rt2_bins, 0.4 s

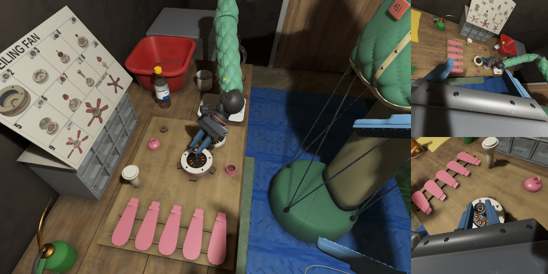R 743 88 121, 65 44 -62, 56 -83 1, 27. L 602 505 598, 52 -61 -60, -49 -79 38, 110. Camera 745 593 792, -5 -63 -77, -100 9 -1

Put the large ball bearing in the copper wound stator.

0 127 128 103 128 128 128 255 128 128 128 128 128 128 0
